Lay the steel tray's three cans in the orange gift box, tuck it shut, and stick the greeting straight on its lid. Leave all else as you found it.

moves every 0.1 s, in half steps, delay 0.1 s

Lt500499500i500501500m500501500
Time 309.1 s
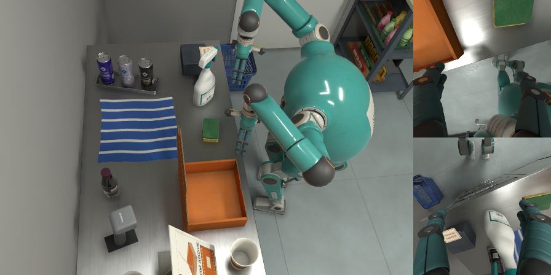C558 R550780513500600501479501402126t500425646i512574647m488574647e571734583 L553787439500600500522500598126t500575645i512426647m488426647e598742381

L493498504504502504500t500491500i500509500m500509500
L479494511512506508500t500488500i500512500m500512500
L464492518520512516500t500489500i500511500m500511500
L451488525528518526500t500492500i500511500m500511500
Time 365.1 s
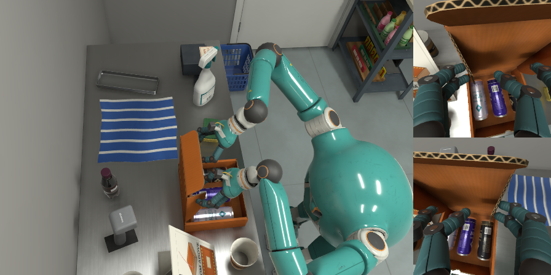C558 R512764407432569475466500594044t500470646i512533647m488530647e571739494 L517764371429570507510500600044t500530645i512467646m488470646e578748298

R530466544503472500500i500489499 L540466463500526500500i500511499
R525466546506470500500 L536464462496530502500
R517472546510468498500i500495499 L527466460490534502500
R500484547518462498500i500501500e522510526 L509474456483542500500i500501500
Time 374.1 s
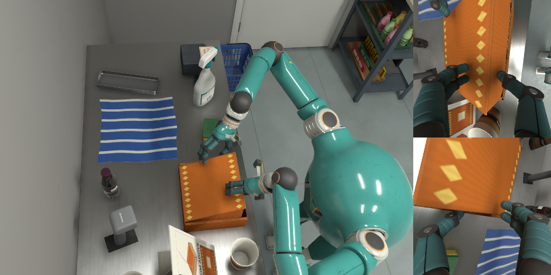C558 R524796418466582454424447462066t500459646i512541646m488542646e577756511 L546789382453586520588546511049t500535646i512469646m488469646e576754297

L504532501499500510500e500504497
L504526501500500506500t500495500
L500518500t500496500
Rt500493500 L497510500499498501500
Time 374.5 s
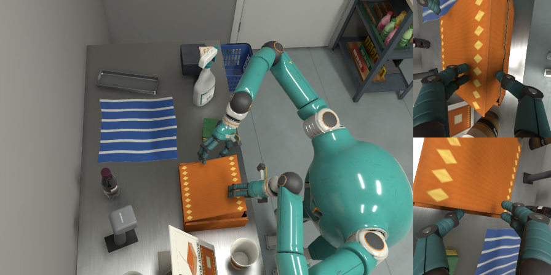C558 R524796418466582454424447462066t500458645i512542646m488542646e577756511 L547794383448583520586551511047t500532645i512469646m488468646e576755297

Rt500493500 L496506499t500497500
Rt500493501
hold
Rt500493501 Lm500501500
Rt500500501i500496500m500496500
R499508499t500510500i500488500m500488500 L500506500501500496500m500502500
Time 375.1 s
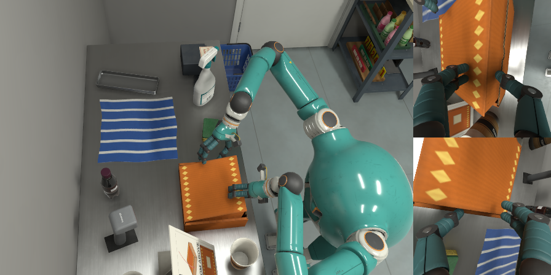C558 R524796418466582454424447462067t500458645i512542646m488542646e577756511 L548794383448583519585551511047t500532645i512469646m488468646e575754297

R497506500t500511500i500488500m500488500 L504508501503500489500
R496492502t500512500i500488500m500488500 L510514501502500477500t500499500
R497472509t500512500i500488500m500488500 L514518502503500465500m500504500
R499448516t500504499i500498500m500498500 L511522503505500460500t500502500m500505500
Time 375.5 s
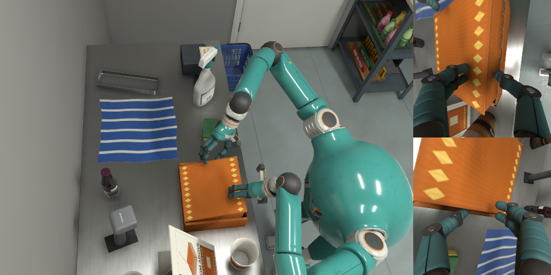C558 R524795418466582454424447462042t500469646i512529646m488529646e578756512 L549796383457588521590541511046t500530645i512469646m488465647e575756297

R498432520t500513496i500490498m500490498 L507526501505500463500m500507500
R499440518t500523491i500482494m500482494 L503524500502500472500t500502500m500507500
R499458513t500500501i500499500m500499500 L501520499502500480500
R499478507t500506499i500494499m500494499 Lm500505499
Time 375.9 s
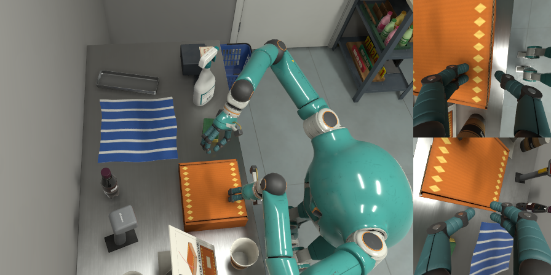C558 R524782422466582453424447463010t500488641i512515643m488515643e580754512 L551800383479595523597519512046t500532645i512469646m488468647e573761297

Rt500490504i500507503m500507503 L501506501501500496500
Rt500495502 L501508501
hold
Rm500502501 Lm500505500
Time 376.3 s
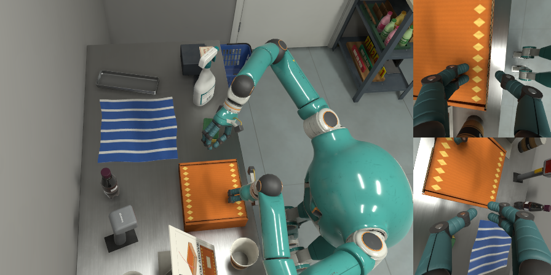C558 R523781422466582453424447463023t500480645i512520646m488520646e580754512 L551801383481595524598517513046t500532645i512469646m488468646e573761297

hold
R500500503 L503504500
R506500514 L501494499
R514498532499502501500 L501482499
R524496562 L501458487m500502500
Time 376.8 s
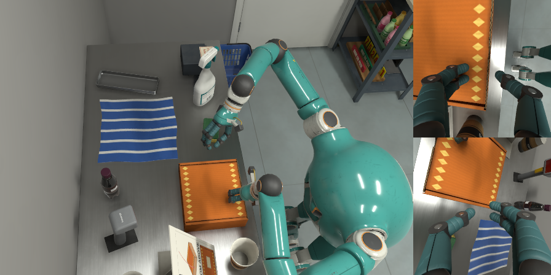C558 R524781425465581453424446463025t500479645i512521646m488521647e583755514 L551800383482595524598516512045t500532645i512469646m488471646e573761297

R535494585499504504500 L505440472501500499500m500497500e523470478
R542494598499504504500 L508440442
R544494605497504503500 L510446416500502497500
R541494605497506503500 L511462398m500498500
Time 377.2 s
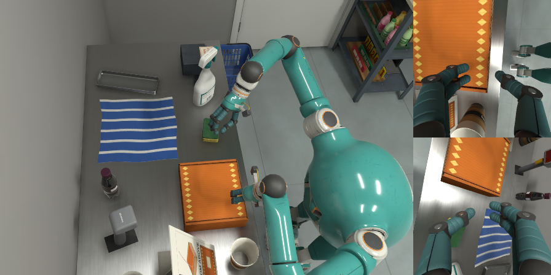C558 R532779444462580453425444466025t500479645i512521646m488521647e603759525 L553788374482595525598515512046t500532645i512469646m488470646e581756288

R541494605497506503500e600532528 L514470392
R543496606499506501500 L514476395499498499500
R541494608499508499500 L513482405497498500500
R537496609498510496500 L509490432497498503500
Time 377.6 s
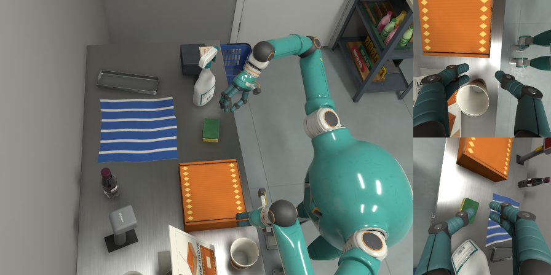C558 R541778467458577453425441471025t500479645i512521646m488521647e625767530 L556782351483595525598514512046t500532645i512469646m488469646e595758274

R533496611500512492500 L505494463
R527498611502516483500e531512499 L501496484
R519502608505520477500e507500498 Le506494500
R510508609511524474500e493488499
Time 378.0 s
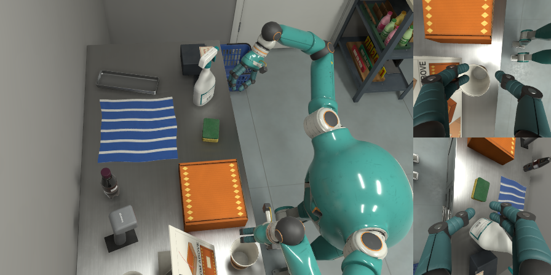C558 R548777491460581457417448480025t500479645i512521646m488521647e633769530 L557780344482595524598515513046t500532645i512469646m488469646e600758271

R505512609515524473500e484482499
R499520609516518480500
R495526611518514490500
R493530612517512500500
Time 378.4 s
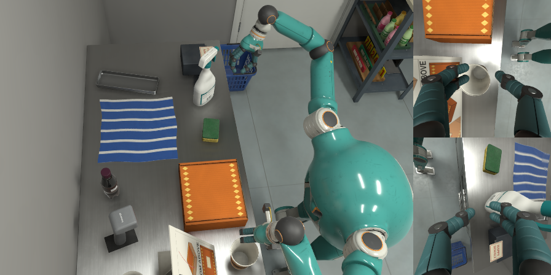C558 R549781516468590471408464488025t500479645i512521646m488521647e632766530 L557780344482595524598515513046t500532645i512469646m488469646e600757271

R489532611516510509500 L500500500
R483536608513508515500e510512501
R476540604512506519500e506518503
R466544600512506525500
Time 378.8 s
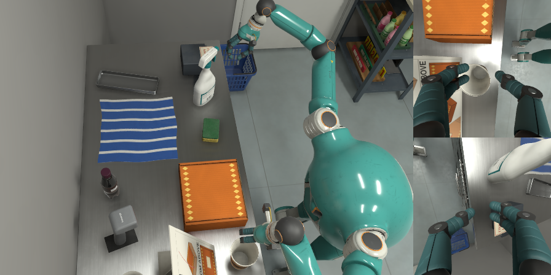C558 R546788540460590482410458491025t500479645i512521646m488521647e634768530 L557780344482595524598515513046t500532645i512469646m488469646e600757271

R462546593512506528500
R461542576511504527500
R463534559509504522500
R474522536505502515500
